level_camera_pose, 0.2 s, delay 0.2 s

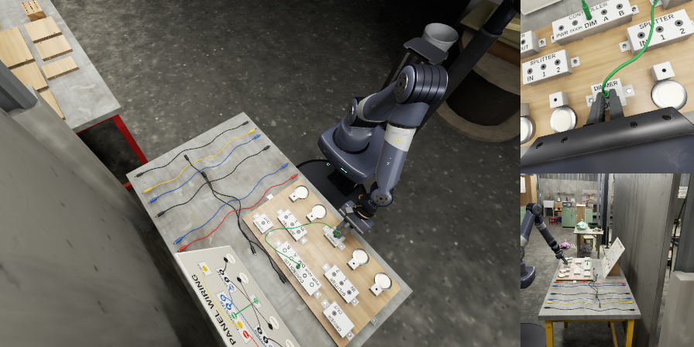R 312 947 296, -44 84 -33, -61 0 79, 11. Base. Camera 1008, 2 87 50, 100 -3 0
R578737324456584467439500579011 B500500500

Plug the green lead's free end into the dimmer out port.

R578736324456584467439499579022
